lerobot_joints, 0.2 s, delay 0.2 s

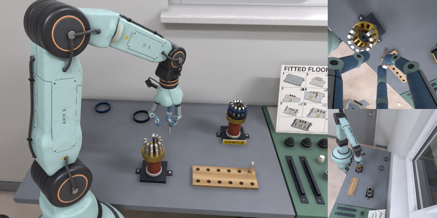R joints 43 5 117 5 55 22, 287 -260 1108, 0 1 -100, 37 -93 -1, 25, tips 0 -34 146, 13 5 149, -12 6 150. Torso joints 314. Base. Camera -472 -295 1755, 78 5 -62, 6 -100 -1
{"j1.pos": 43.3, "j2.pos": 4.7, "j3.pos": 116.8, "j4.pos": 4.7, "j5.pos": 55.3, "j6.pos": 22.4, "grip.pos": 18, "thumb_x.pos": 0.0, "thumb_y.pos": -33.9, "thumb_z.pos": 146.3, "index_x.pos": 12.9, "index_y.pos": 5.1, "index_z.pos": 149.3, "middle_x.pos": -12.5, "middle_y.pos": 6.0, "middle_z.pos": 150.0, "t1.pos": 313.8, "forward.pos": 0.0, "left.pos": 0.0, "turn_left.pos": 0.0}

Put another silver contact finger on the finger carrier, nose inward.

{"j1.pos": 35.5, "j2.pos": -2.0, "j3.pos": 121.3, "j4.pos": 5.2, "j5.pos": 57.8, "j6.pos": 24.7, "grip.pos": 7, "thumb_x.pos": 0.0, "thumb_y.pos": -34.0, "thumb_z.pos": 146.4, "index_x.pos": 5.5, "index_y.pos": 3.6, "index_z.pos": 146.0, "middle_x.pos": -5.1, "middle_y.pos": 5.1, "middle_z.pos": 147.1, "t1.pos": 313.8, "forward.pos": -0.1, "left.pos": -0.1, "turn_left.pos": 0.0}
